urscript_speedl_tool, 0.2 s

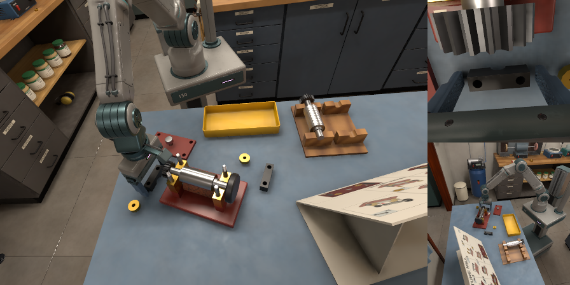R -233 532 325, -1 100 -1, -37 -1 -93, 90. Camera 548, -10 77 63, 99 12 0

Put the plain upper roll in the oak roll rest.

speedl(in_tool([0.016, -0.002, -0.128, 0.00, 0.00, 0.00]), a=5)
rq_move(45)
